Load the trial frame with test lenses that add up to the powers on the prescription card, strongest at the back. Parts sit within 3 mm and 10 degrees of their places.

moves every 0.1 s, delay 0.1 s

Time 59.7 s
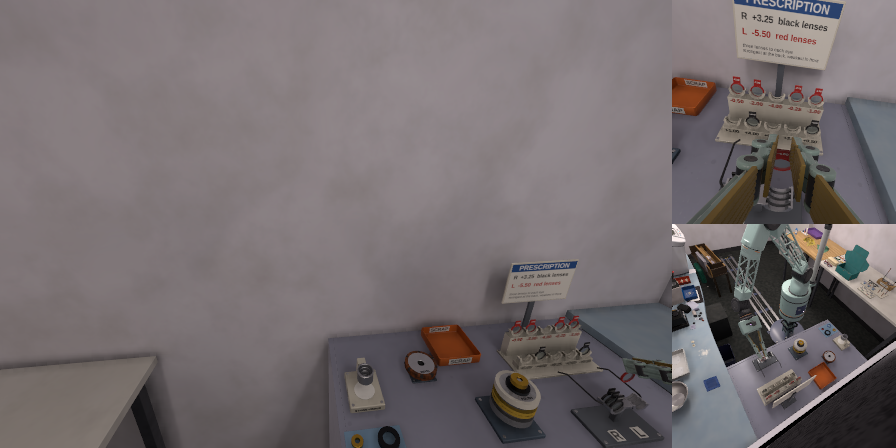C520 R697643375491558581599500511018e655489286

R501515497
R500508500
hold
R500501500
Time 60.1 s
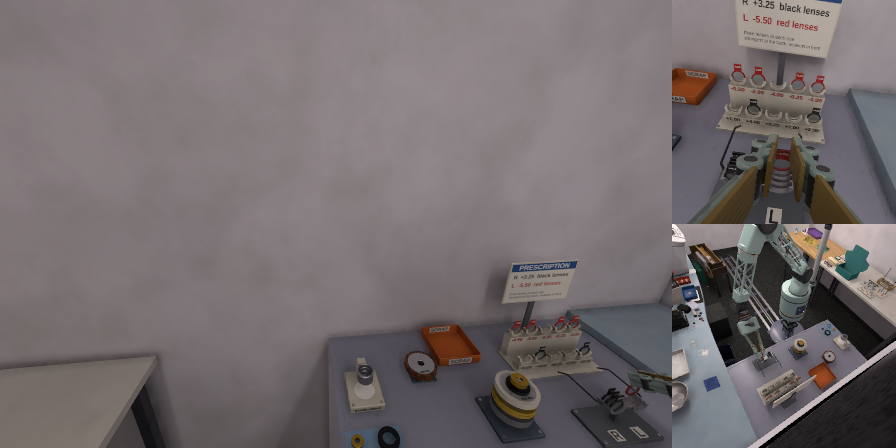C520 R698649372491559581599500511018e659493285

hold
hold
R500502500
R501504500
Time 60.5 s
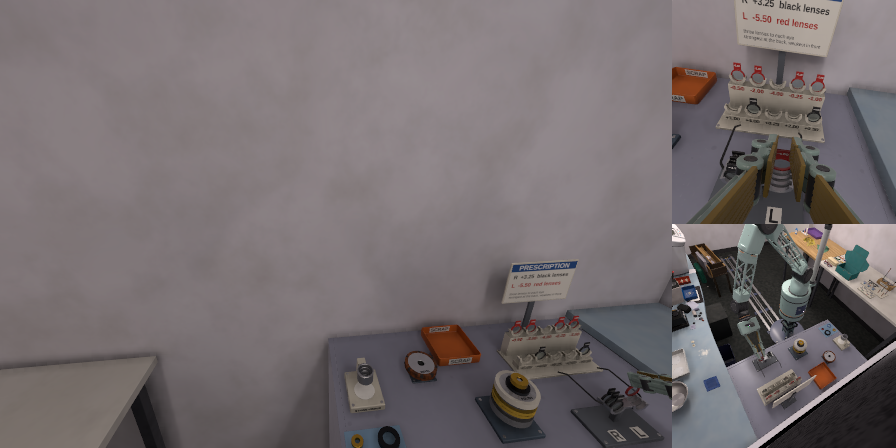C520 R698650372491559580599500511018e659493285

R501506500
R501506500
R500506500
R500506500
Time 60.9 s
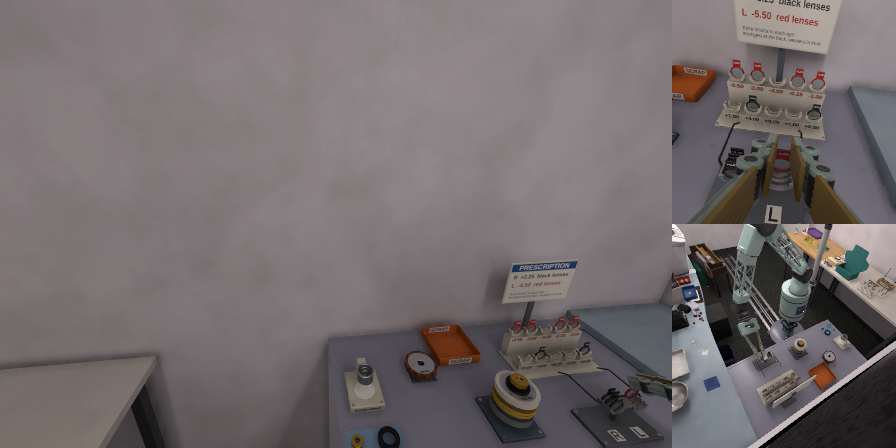C520 R698652372491559580599500511018e660495286

R500506500
R500506500
R500504500
R500502500
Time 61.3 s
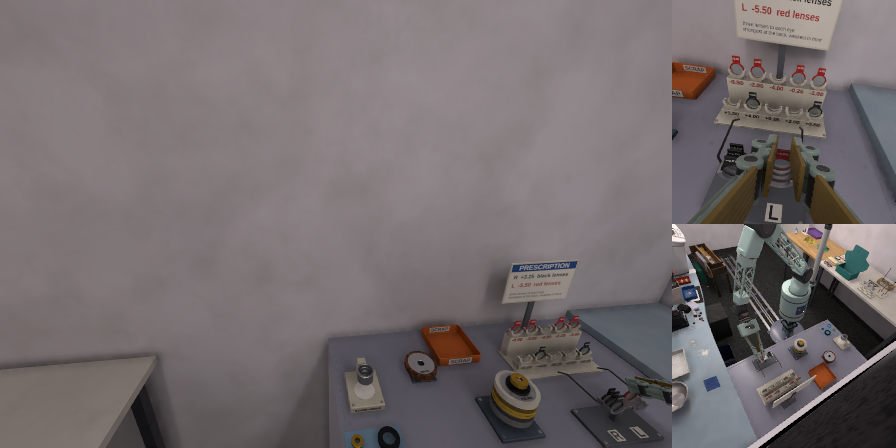C520 R698654372491559580599500511018e662496287

hold
hold
R500501500500500500516
hold
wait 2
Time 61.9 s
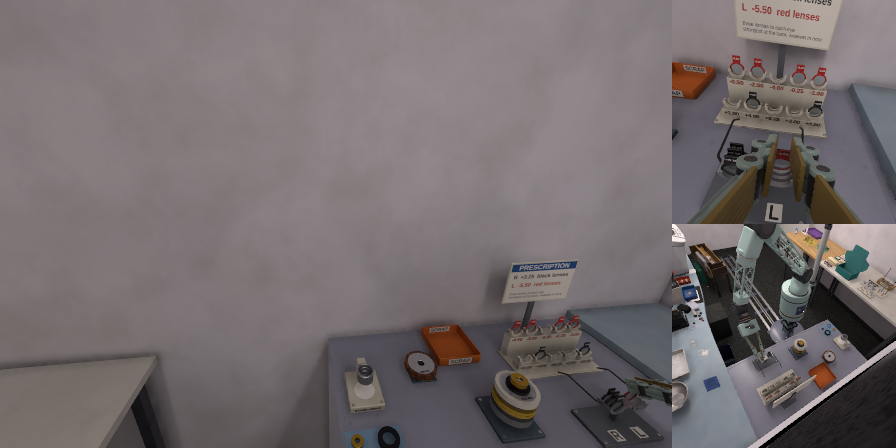C520 R698655372491559580599500511022e662497287

hold
hold
R500498500
R500492500
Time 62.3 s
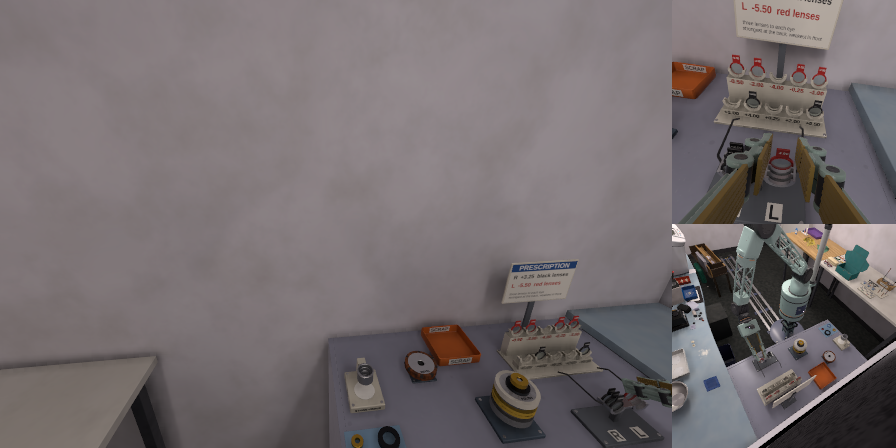C520 R698655372491559580599500511034e662497287

R501484503
R503477511
R506475523
R508478537
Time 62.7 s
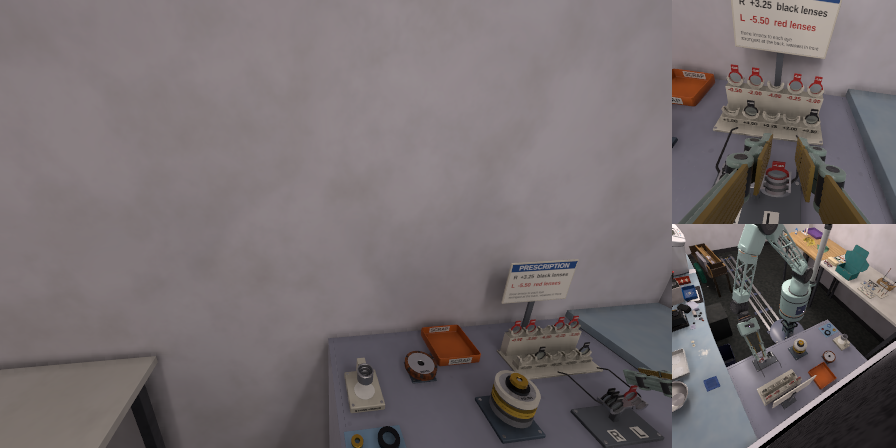C520 R699648375491559580599500511034e659493286

R511482547
R512487552
R513490554
R513494555502501499500
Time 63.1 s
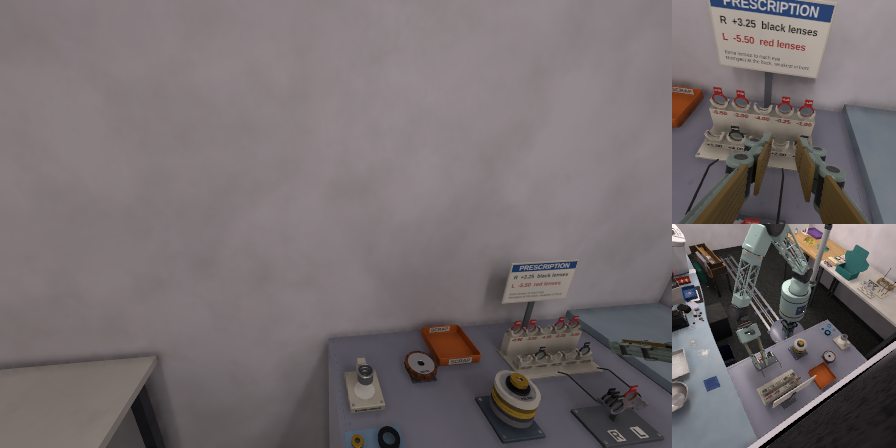C520 R704641394490560580599501512034e654492294

R512498555503501499500
R511502554
R510504551
R508506544
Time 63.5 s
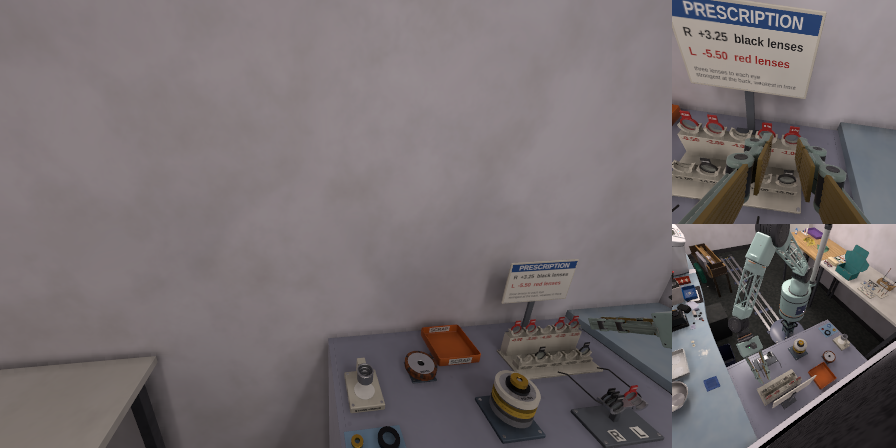C520 R709640416489559580599501513034e654499306

R506508535
R502508524
R500507515
hold
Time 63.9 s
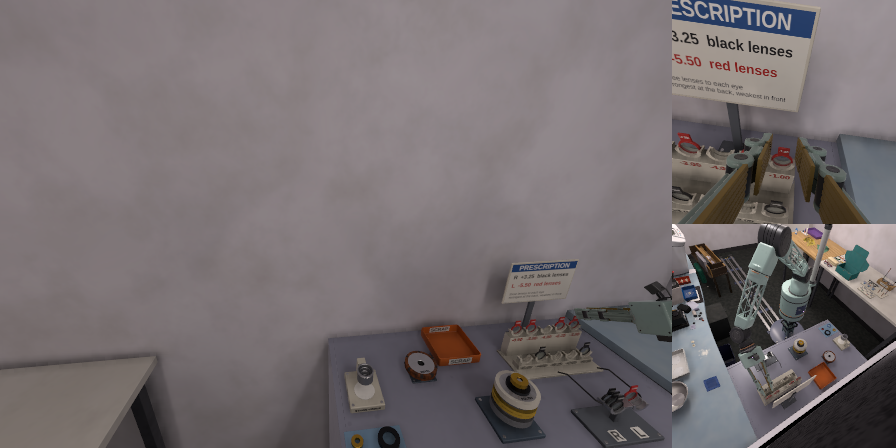C520 R711643429490559580599500512034e655505315

hold
R501500499501501500500
hold
R500502501
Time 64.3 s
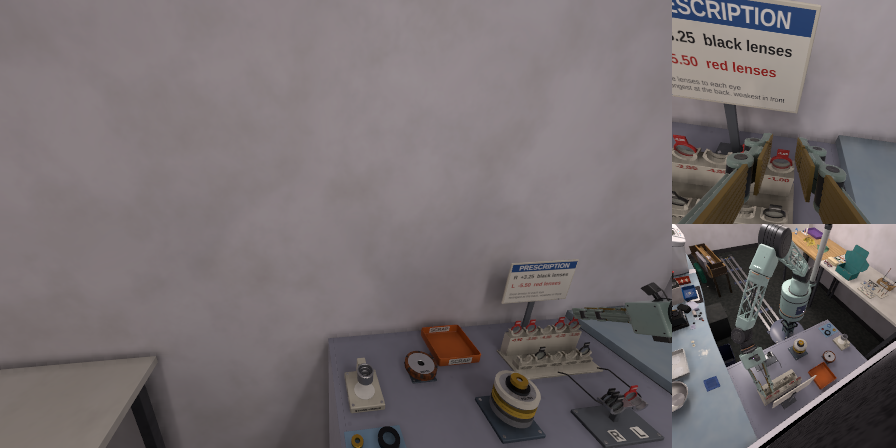C520 R711644430491558581599500511034e655506316

R499504503
R499507505
R500510507
R500509507
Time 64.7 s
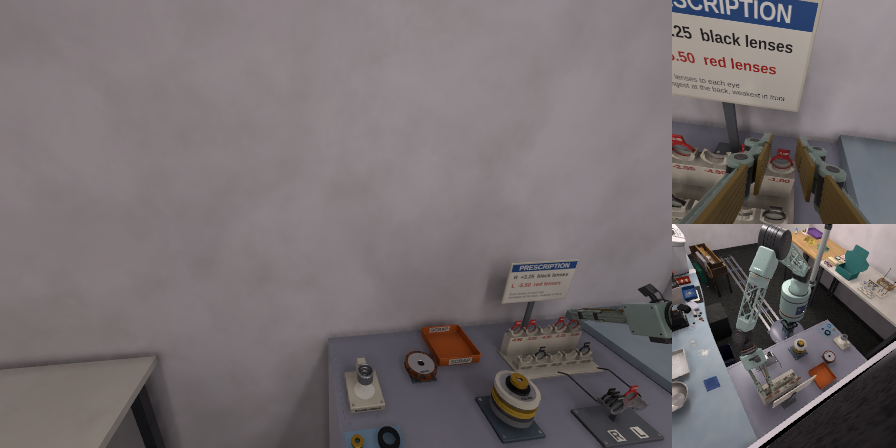C520 R710646431491558581599500511034e656507317

R500508506
R499505504
hold
hold
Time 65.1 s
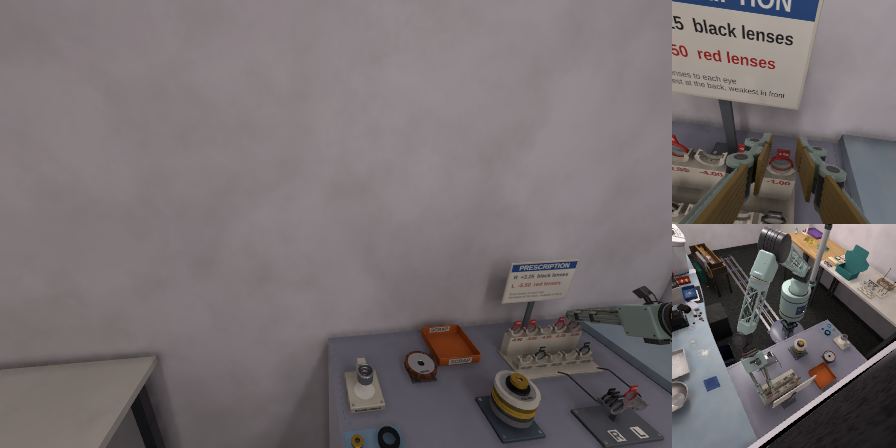C520 R710649434491558581599500511034e657510319

R500500500
R500500500500500500480
hold
hold
hold
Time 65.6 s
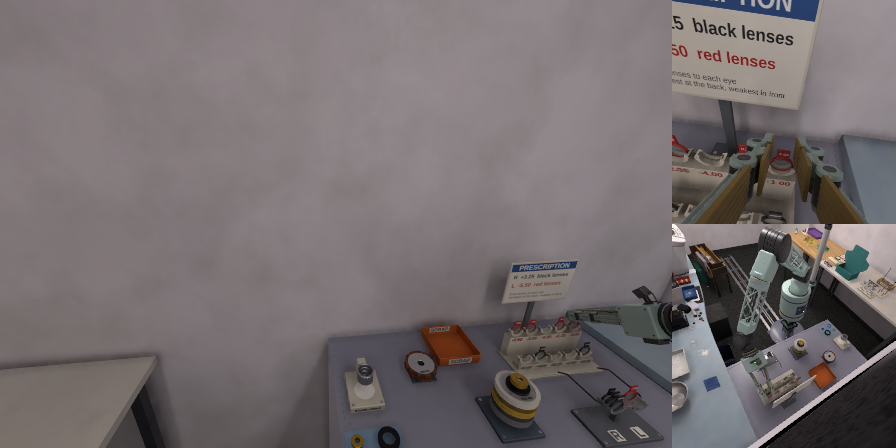C520 R710649434491558581599500511023e657510320

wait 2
R500498500500500500495
R500489500
R500480498
R498474490
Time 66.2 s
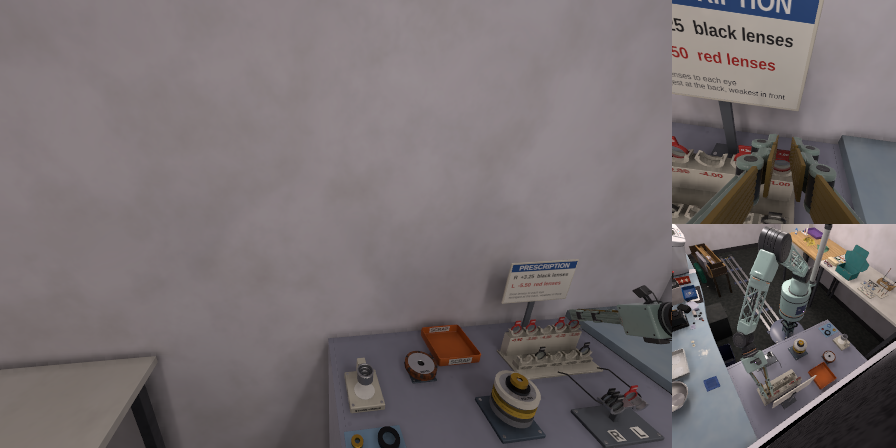C520 R710647434491557582599500511018e656509319

R497475479
R494480463
R493486451
R491493444
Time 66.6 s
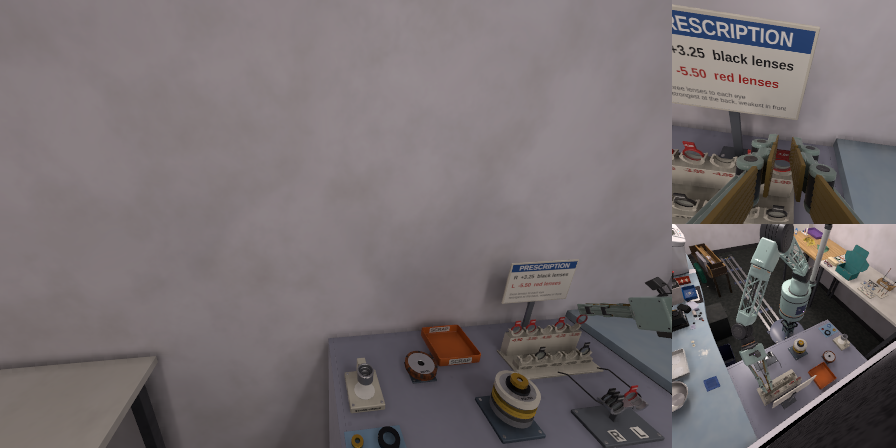C520 R709637426492558581600499510018e652500312

R491497442
R491500442
R491500442
R491499442
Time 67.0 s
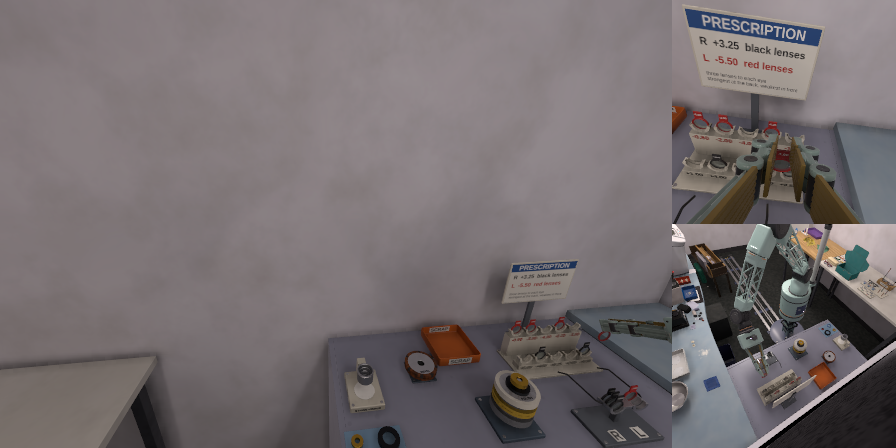C520 R705635402493557582600499509018e651492299

R491500442
R491503443
R491507448
R492515461
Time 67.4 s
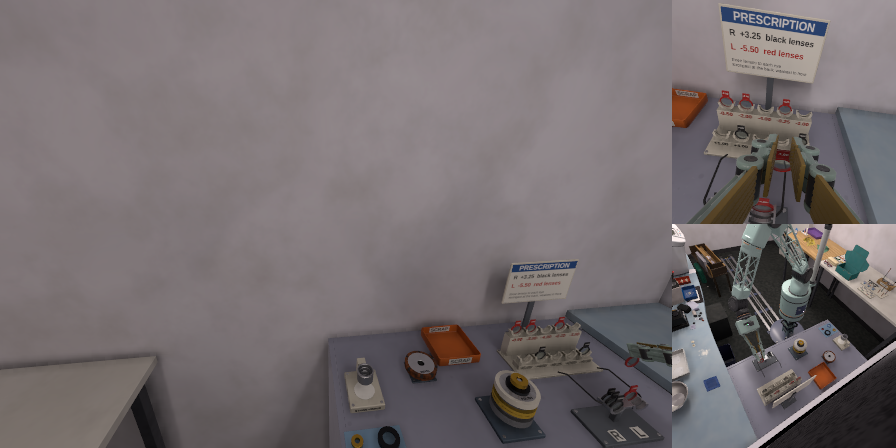C520 R701635379493557582600499510018e651486285

R494523477
R497529493
R498529503
R499522507
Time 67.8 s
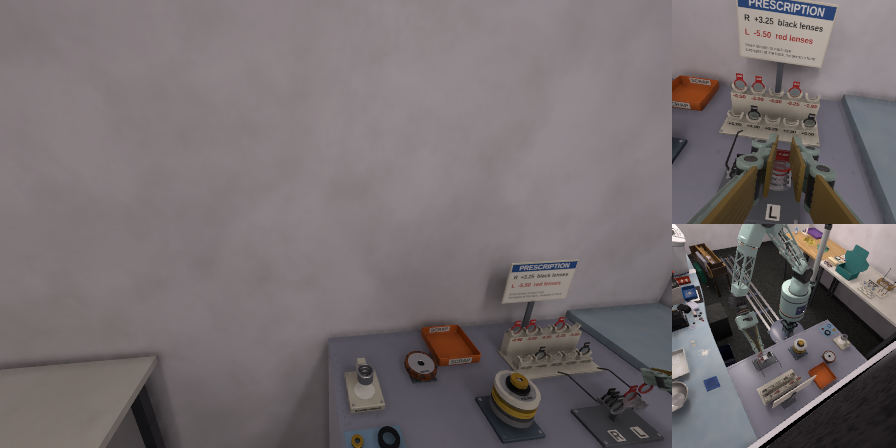C520 R699643368491557582599500511018e656489281

R499514506
R500506502
hold
R500500500
